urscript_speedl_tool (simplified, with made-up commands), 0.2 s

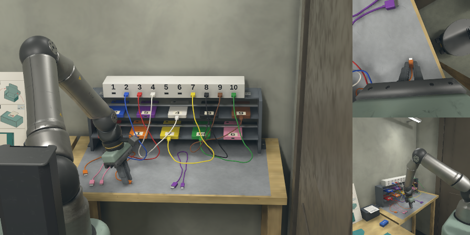R -194 962 1692, 25 97 -2, -42 9 -90, 11. Camera 978, -1 40 91, 100 3 0

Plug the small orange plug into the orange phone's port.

speedl(in_tool([0.001, 0.000, -0.002, 0.00, 0.00, 0.00]), a=5)
rq_move(255)
